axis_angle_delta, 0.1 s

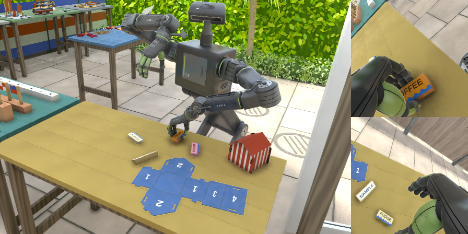R 427 46 1148, 0 0 -100, 100 0 0, 86, tips 15 -4 124, 21 96 126, 4 98 125, -12 98 122, -28 98 105. L 323 125 829, 0 0 -100, -18 98 0, 32, tips 16 -24 124, 21 -71 125, 4 -71 125, -13 -70 122, -28 -68 109. Base. Camera 1270 965 1578, -65 -60 -46, -69 72 5

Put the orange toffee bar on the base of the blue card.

right position: 0.9 -0.9 -4.3; rotation: -0.03 0.07 -1.00 0.9; gripper: 6.8; thumb: 0.0 1.0 0.0; index: 0.0 -0.9 0.0; middle: 0.0 -0.9 0.0; ring: 0.0 -0.9 0.0; little: 0.1 -0.6 0.2
left position: 2.1 1.8 1.6; rotation: 0.01 0.04 1.00 1.5; gripper: 1.7; thumb: 0.0 -1.2 -0.3; index: 0.0 0.7 -0.1; middle: 0.0 0.2 0.0; ring: 0.0 0.2 -0.1; little: 0.0 0.0 0.0
